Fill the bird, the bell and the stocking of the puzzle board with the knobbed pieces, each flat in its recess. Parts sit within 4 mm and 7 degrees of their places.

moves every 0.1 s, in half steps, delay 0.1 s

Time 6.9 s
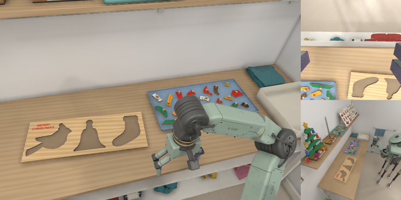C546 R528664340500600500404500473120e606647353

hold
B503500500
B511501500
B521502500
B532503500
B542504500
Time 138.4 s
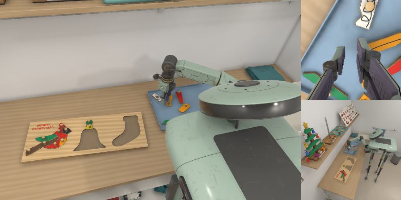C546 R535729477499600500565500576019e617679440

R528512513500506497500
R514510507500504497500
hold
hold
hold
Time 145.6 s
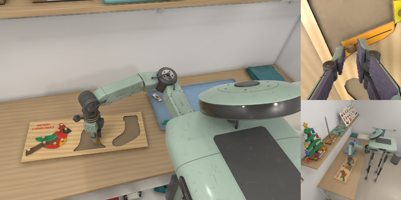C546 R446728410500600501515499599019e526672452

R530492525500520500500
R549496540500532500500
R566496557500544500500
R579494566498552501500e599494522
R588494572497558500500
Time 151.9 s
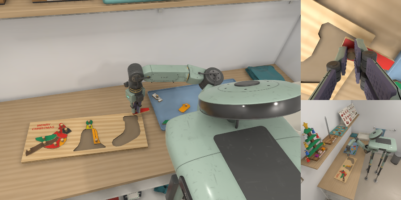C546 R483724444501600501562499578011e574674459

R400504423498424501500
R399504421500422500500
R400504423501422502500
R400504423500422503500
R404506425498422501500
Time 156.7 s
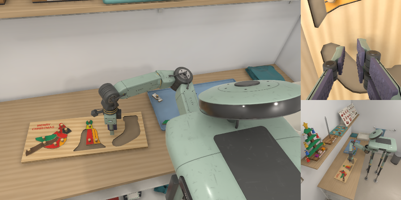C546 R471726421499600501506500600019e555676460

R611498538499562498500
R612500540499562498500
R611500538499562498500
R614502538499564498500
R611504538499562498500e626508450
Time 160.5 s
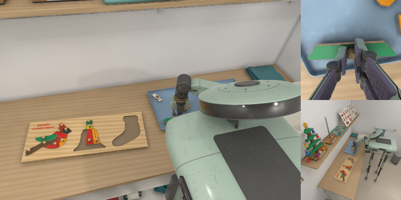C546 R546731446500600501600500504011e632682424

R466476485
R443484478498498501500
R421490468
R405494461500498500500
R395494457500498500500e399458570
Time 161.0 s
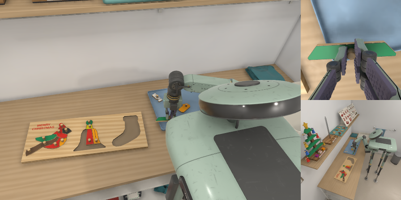C546 R531726440500600500600500505011e619672436

R390494453e388470572
R388496452500498503500e381494573
R387496453e371494563
R388498455498498501500e366510557
R391498455e364510542
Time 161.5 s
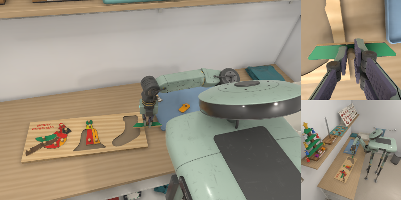C546 R502724428501600501600499507011e584668454

R387502453500496503500e364496524
R391502455e367508516
R391502455e368522510
R388506455500498500500e370512495
R391506455e381498480
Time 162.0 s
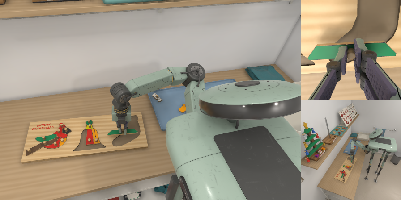C546 R471725415500600500600500509011e547670457

R391506455500498503500e387498472
R396506458500498503500e397502468
R413508465500498503500
R431510473
R450510483
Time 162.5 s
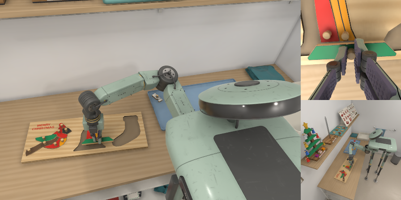C546 R445727404501600500599499511011e521670449

R468508491501498502500
R486506496
hold
hold
R498500501
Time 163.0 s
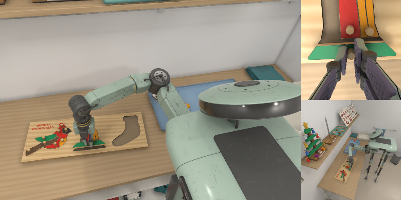C546 R439728401500600500599500512011e517671447

hold
R500502500
R500508500
R500512500
R500510500
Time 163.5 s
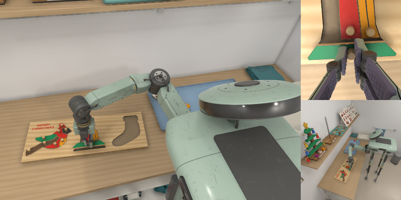C546 R439730401500600500599500512011e517672447

R500510500
R500512500
R502512499
R502512499
R500510500
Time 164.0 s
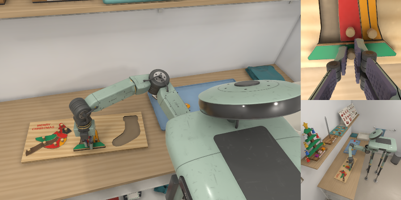C546 R439733401500600501599500512011e516673447

R498510501
R500508500
R500506500
R500504500
hold
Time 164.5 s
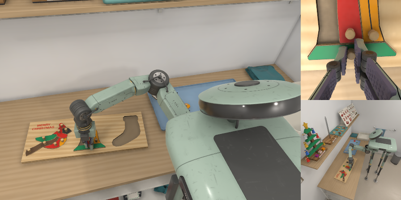C546 R439735401500600500599500512011e516674448

hold
hold
R500498500500500500510
R500500500500500500508
R500500500
hold
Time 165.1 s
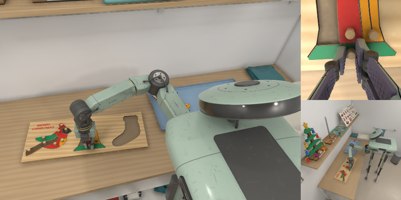C546 R439735401500600500599500512019e516674448

R500492500
R500474500
R501464502
R507470502
R518482508500498500500
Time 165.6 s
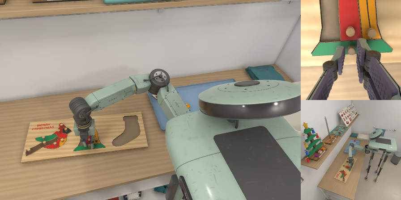C546 R439730401500600500599500511019e517671447

R534490515500496500500
R555496523500494500500
R574496533499492498500e573506534
R590494538499490498500e588508537
R603496545500488500500e605508535
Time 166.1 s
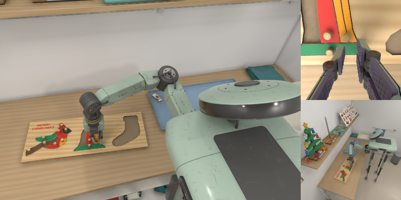C546 R456727409499600500598501518019e534671455

R608496546500488500500
R610496549500488497500
R609496548500488497500
R612498548500488497500e626526506
R610498547499488498500e626534498
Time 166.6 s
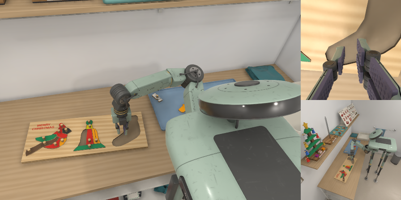C546 R482726420499600501596501528019e567675460

R612498548499486498500e627536487
R610500549500486497500e632514469
R609502548500488497500e632504453
R612500548500488497500e628512443
R613502550500488497500e628504427
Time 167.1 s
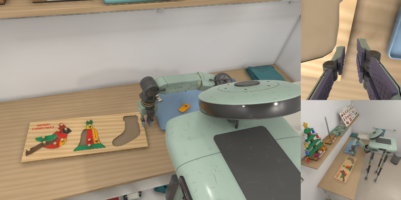C546 R512726433499600500592501539019e603681450

R610504549500488497500e620492413
R610504549500488500500e611500405
R610504549500486500500e595502403
R609504548500488497500e580502406
R606506545500488497500e564500409
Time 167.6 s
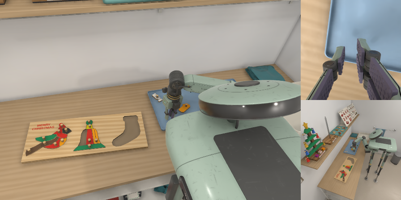C546 R542727446499600500587501550019e632681425

R601508545502488499500e552498414
R592508541502490499500e540506430
R572510533500492497500
R551514524500494497500
R530512516
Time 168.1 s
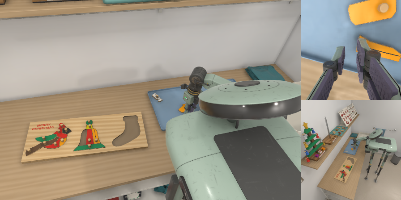C546 R566729456500600500582500557019e642684408

R517510507500498500500
hold
hold
hold
hold
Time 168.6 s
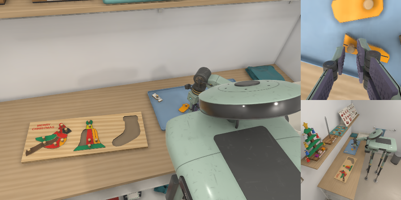C546 R569731458499600500581501558019e643686407

R498516501
R500532500
R499530498
R499518498
R500508500
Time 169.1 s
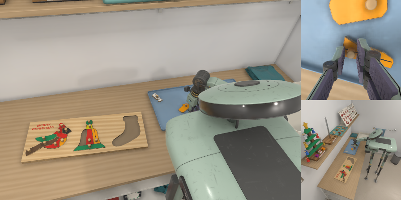C546 R569736458500600500581501558019e643688407

hold
hold
R500504500500500500489
hold
hold
hold
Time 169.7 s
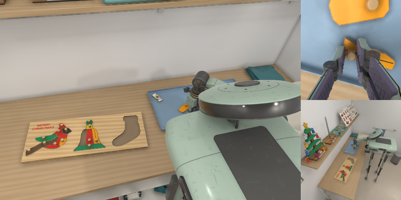C546 R569736458500600500581500558012e643688407

hold
hold
R500492500
R500474500
R497462500
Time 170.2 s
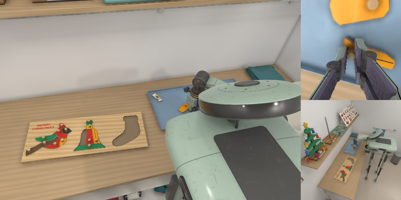C546 R569733458500600500581500558011e643687407

R493460498500498500500e493472504
R481468493500494500500e487448501
R464476486500490500500e482448510
R440486478500484500500
R417492469500478500500
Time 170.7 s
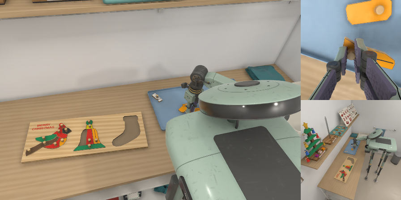C546 R561726455500600500577500564011e639677411

R400494463500472500500
R389494459500470500500
R385496460498468501500e429492595
R382496457498466501500e413494598
R381496456500468503500e399484589
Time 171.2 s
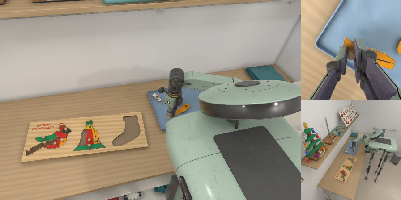C546 R531725444501600500555499584011e620671434

R385496457500470503500
R382498457498468501500
R381498458498466501500e370498570
R381498458501468502500e367502558
R382500457500468503500e365502544
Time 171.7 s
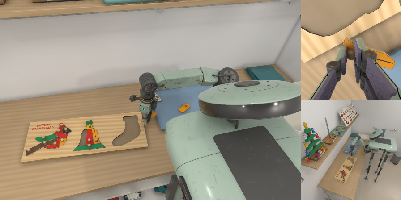C546 R496724431501600500525500597011e586667453

R384502459500468503500e360524538
R382502460500468503500e359530528
R381504458500468500500e360516511
R382504457501468502500
R382506457500468503500
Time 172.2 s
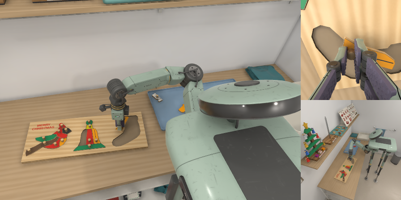C546 R467725420501600500498500600011e549671458

R381506458500468503500
R386506462501468502500
R389506462501470502500
R406508469500474503500
R425508475500478503500
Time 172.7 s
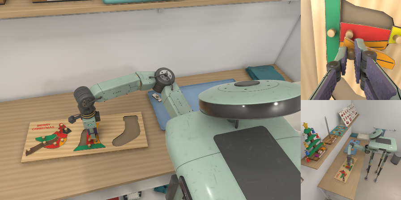C546 R436727409501600500468501595011e518673449

R449508484500486503500
R468510494501492502500
R483508499501496502500
hold
hold
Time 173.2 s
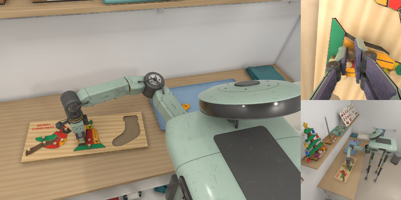C546 R429728407500600500462500593011e511675445

hold
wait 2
R500504500
R500510500
R500512500
R501512502
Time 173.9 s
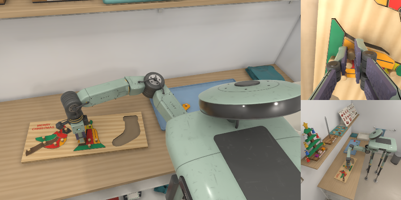C546 R429730407500600500462500593011e511676445

R501512502
R498512501
R500510500
R500510500
R500510500
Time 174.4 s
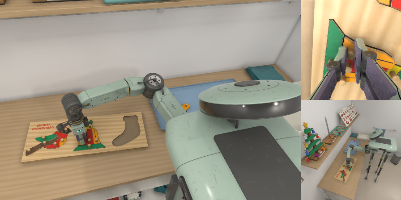C546 R429733407500600501462500593011e511677445

R500510500
R500510500
R500500500500500500500
hold
hold
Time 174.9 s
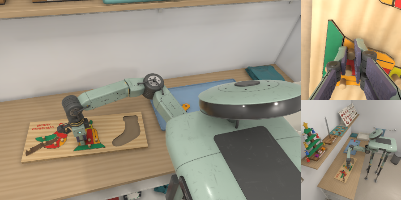C546 R429734407500600501462499593011e511677445

hold
hold
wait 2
R500496500498500501500
R500492500
hold
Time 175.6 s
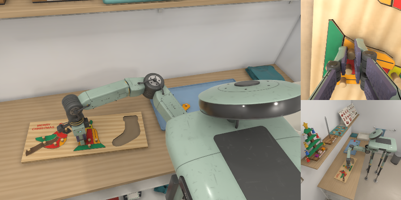C546 R429733407499600500462500593011e511677446

R500500500
R500506500
R500510500
R500510500
R500506500
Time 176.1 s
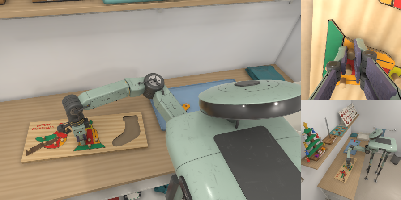C546 R429735407499600500462500593011e511678446

hold
R500502500
hold
hold
R500500500500500500510
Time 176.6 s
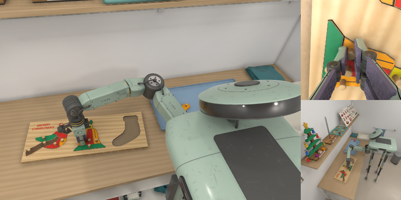C546 R429735407499600500462500593011e511678446

R500500500500500500508
hold
hold
R500498500
R500484500
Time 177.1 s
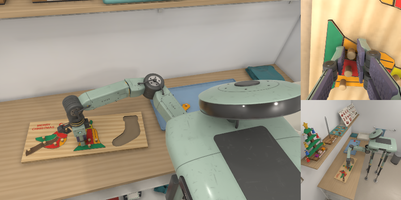C546 R429735407499600500462500593019e511678446

R500468500
R504464502
R510474502
R526486509500498500500
R544494514499496498500
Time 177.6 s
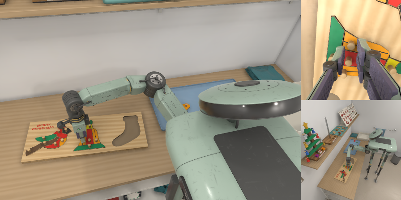C546 R432728408499600500462499592019e514675446

R571496523499496498500
R593498530500496500500
R607496534500494500500
R618496537500492497500
R621496537500492497500
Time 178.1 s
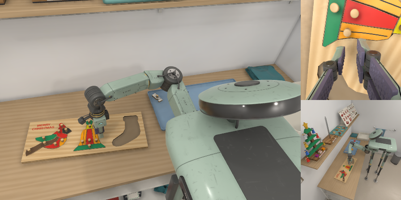C546 R461727417499600500456499590019e538673457

R619496539499494498500
R624496540499494498500e629520517
R625496539500492497500
R621498537500492497500
R622498539499492498500
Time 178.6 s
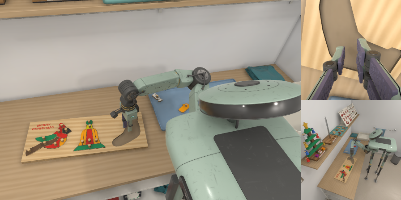C546 R491726426499600501451499587019e574678460

R621498540499492498500e643506462
R624498540500494497500e645502447
R625498539500494497500e643500430
R621500537499492498500e634502416
R621502540500492497500e625490400
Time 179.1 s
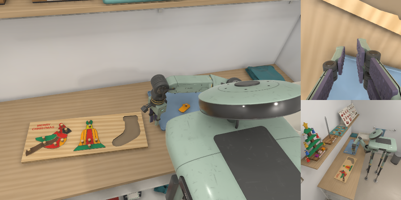C546 R524726436499600500445499584019e613681444

R624502540500492497500e618494388
R621502537499492498500e598498384
R619502539499494498500e584506386
R621502540502494499500e568506387
R622502539502492499500e554490383
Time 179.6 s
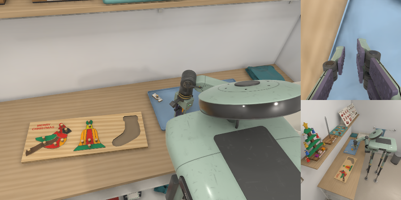C546 R557726447499600500440499580019e639682412

R622502539500492497500e541490395
R622504542500494497500e528500414
R622504542502494499500e521498421
R624504540502492499500e514502434
R617504539500492497500e511512455
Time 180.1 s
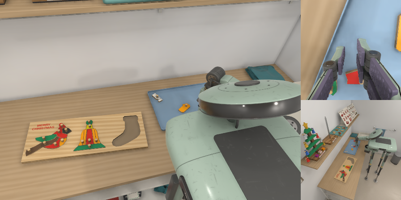C546 R593727458499600500434500575019e647681388

R610508537500494497500e504490462
R594510531502496499500e500484470
R572510524502496499500e501498486
R548510519e502506496
R529512512
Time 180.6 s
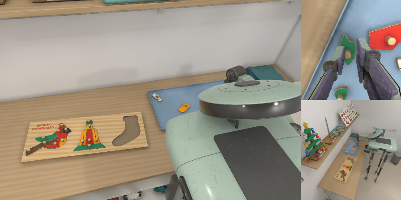C546 R613730464499600500431500572019e648681382

hold
R503504503
hold
R500500500
hold
R500514500
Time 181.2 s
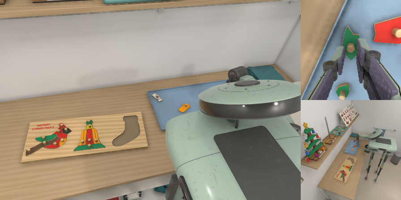C546 R614731465500600500431500573019e648682382

R498530501
R498532501
R500520500
R502508499
hold
